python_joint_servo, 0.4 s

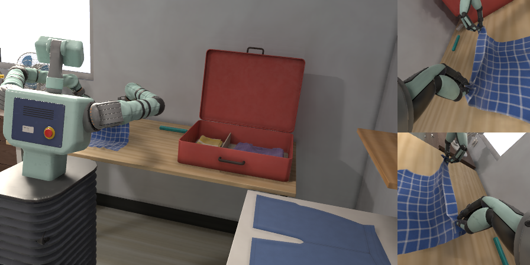R joints 90 41 -65 74 103 -69 27, 636 -42 148, -7 0 -100, 71 70 -5, 0, tips 14 37 102, 18 48 105, 3 48 104. L joints 101 61 -91 79 126 -52 3, 634 178 148, -7 0 -100, -72 69 5, 0, tips 11 -39 101, 18 -45 104, 4 -43 103. Torso joints 187. Base. Camera -1209 -915 748, 93 22 -31, 25 -96 8
right.servo_j([1.575, 0.714, -1.140, 1.287, 1.795, -1.209, 0.469])
right.gripper.move(0.000)
right.move_thumb(0.014, 0.037, 0.102)
right.move_index(0.018, 0.048, 0.105)
right.move_middle(0.003, 0.048, 0.104)
left.servo_j([1.754, 1.065, -1.592, 1.377, 2.199, -0.912, 0.056])
left.gripper.move(0.000)
left.move_thumb(0.011, -0.039, 0.101)
left.move_index(0.018, -0.045, 0.104)
left.move_middle(0.004, -0.043, 0.103)
torso.move(0.187)
base.move(0.000, 0.000, 0.000)

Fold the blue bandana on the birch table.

right.servo_j([1.549, 0.622, -1.131, 1.111, 1.750, -1.149, 0.343])
right.move_thumb(0.016, 0.058, 0.091)
right.move_index(0.017, 0.030, 0.096)
right.move_middle(0.004, 0.041, 0.101)
left.servo_j([1.686, 0.969, -1.559, 1.219, 2.187, -0.877, -0.038])
left.move_thumb(0.015, -0.058, 0.090)
left.move_index(0.017, -0.030, 0.096)
left.move_middle(0.004, -0.040, 0.101)
